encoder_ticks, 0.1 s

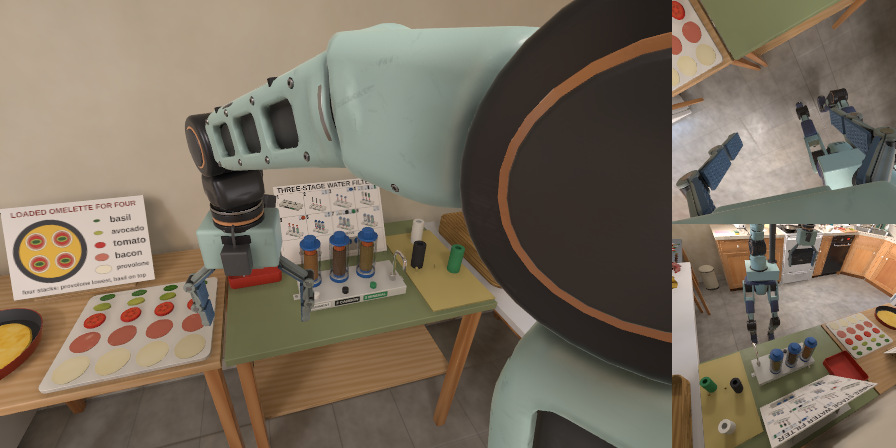R joints -16 5 20 103 -2 73 37, 363 233 365, 0 0 -100, 0 -100 0, 138. Torso joints 385. Base. Head -3 31. Camera 8 130 745, 86 -5 -51, -6 -100 0
1867,2103,2278,3216,2027,2875,2464,138,385,0,0,2048,2010,2398

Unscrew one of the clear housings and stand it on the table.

1868,2104,2278,3216,2028,2876,2464,138,385,52,-13,2069,2010,2399
